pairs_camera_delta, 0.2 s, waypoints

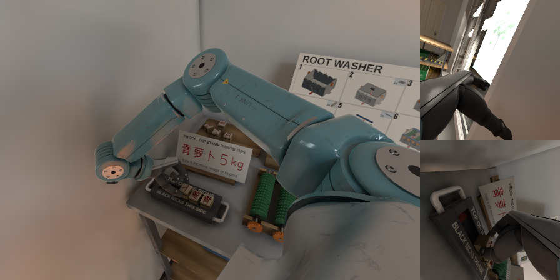R -79 141 587, 52 78 34, 45 -59 68, 13, tips 15 27 124, 16 67 125, 6 45 63. L -412 436 204, -82 -3 58, 54 -42 73, 96, tips 15 12 123, 21 -106 124, 4 -106 125. Base. Head -50 41. Camera 547, 0 -76 -65

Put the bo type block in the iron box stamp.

R: position x=+0 y=+5 z=+4 grip=-13 thumb thumb_x=+2 thumb_y=+18 thumb_z=-5 index index_x=+3 index_y=-18 index_z=-6 middle middle_x=+0 middle_y=+0 middle_z=+0 | base forward=+0 left=+0 turn_left=+0.0 | head pan=+0.1 tilt=+0.0
